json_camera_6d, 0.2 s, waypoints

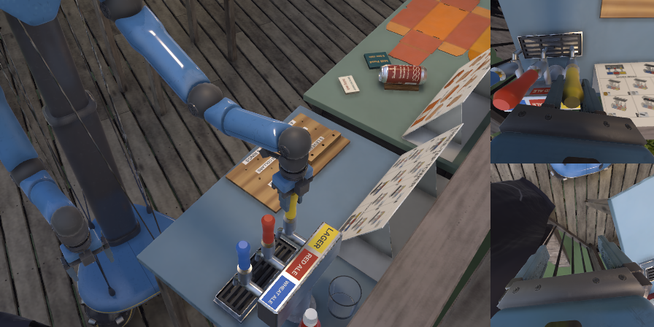R -426 286 1347, 3 65 76, 84 -43 33, 94. L 120 100 1262, 3 66 75, 80 -47 37, 33. Base. Camera 1341, -4 -65 -76
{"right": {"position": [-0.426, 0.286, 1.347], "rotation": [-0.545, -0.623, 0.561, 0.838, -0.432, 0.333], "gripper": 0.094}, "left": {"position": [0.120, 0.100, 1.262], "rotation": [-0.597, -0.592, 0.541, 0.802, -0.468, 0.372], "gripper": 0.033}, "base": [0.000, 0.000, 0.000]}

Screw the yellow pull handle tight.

{"right": {"position": [-0.426, 0.285, 1.347], "rotation": [-0.545, -0.623, 0.562, 0.838, -0.432, 0.333], "gripper": 0.094}, "left": {"position": [0.121, 0.099, 1.262], "rotation": [-0.142, -0.745, 0.652, 0.989, -0.133, 0.064], "gripper": 0.001}, "base": [0.000, 0.000, 0.000]}
